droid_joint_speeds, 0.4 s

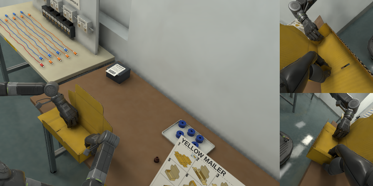R joints 45 30 -49 82 81 -71 -56, 470 -96 29, 0 3 -100, 4 100 3, 4, tips 14 39 123, 20 57 124, 4 60 123, -12 61 120, -27 62 109. L joints 44 35 -53 84 80 -60 -57, 489 123 18, 14 -3 -99, -12 99 -5, 0, tips 17 -39 123, 20 -50 125, 5 -49 124, -12 -46 120, -27 -48 109. Torso joints 314. Base. Camera -30 -772 1171, 57 49 -66, 72 -68 12

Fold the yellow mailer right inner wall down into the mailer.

[0.00, 0.00, 0.00, 0.00, 0.00, 0.00, 0.00, 0.92, -0.006, -0.046, 0.018, 0.000, 0.025, 0.007, 0.000, 0.012, 0.002, 0.000, 0.007, 0.001, 0.000, 0.010, 0.001, 0.00, 0.00, 0.00, 0.00, 0.00, 0.00, 0.00, 1.00, 0.000, 0.000, 0.000, 0.000, 0.000, 0.000, 0.000, 0.000, 0.000, 0.000, 0.000, 0.000, 0.000, 0.000, 0.000, 0.000, 0.000, 0.000, 0.000]
